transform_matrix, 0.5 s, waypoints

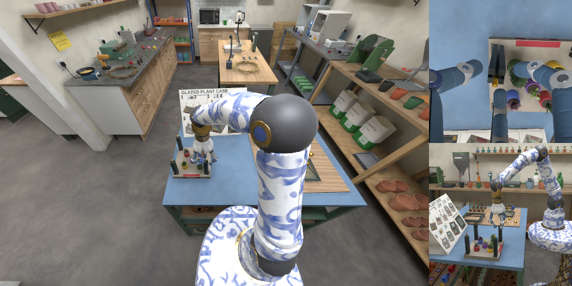R 408 198 1037, -6 -1 -100, 47 88 -4, 39, tips 0 -32 146, 23 13 146, -21 12 146. Base. Head 0 49. Camera 18 151 1605, 66 0 -75, 0 -100 0
matrix: -0.879 0.473 -0.060 0.408 0.475 0.880 -0.009 0.198 0.049 -0.036 -0.998 1.037; gripper: 0.039; thumb: 0.000 -0.032 0.146; index: 0.023 0.013 0.146; middle: -0.021 0.012 0.146
base: 0.000 0.000 0.000
head: 0.000 0.849

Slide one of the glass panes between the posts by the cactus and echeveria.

matrix: -0.879 0.473 -0.063 0.407 0.475 0.880 -0.010 0.198 0.051 -0.039 -0.998 1.050; gripper: 0.046; thumb: 0.000 -0.030 0.146; index: 0.025 0.015 0.147; middle: -0.025 0.015 0.147
head: -0.002 0.849
